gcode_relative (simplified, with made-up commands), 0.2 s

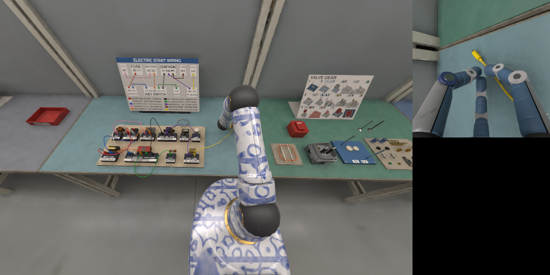R 650 -81 42, 58 -54 -62, -45 42 -79, 8, tips 0 -8 147, 12 7 147, -12 7 146. Base. Head 0 55. Camera 12 151 771, 57 0 -82, 0 -100 0

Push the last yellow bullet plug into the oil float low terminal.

G91 G1 X4.0 Y-3.0 Z-2.4 A0.0 B0.0 C0.0 S7.5
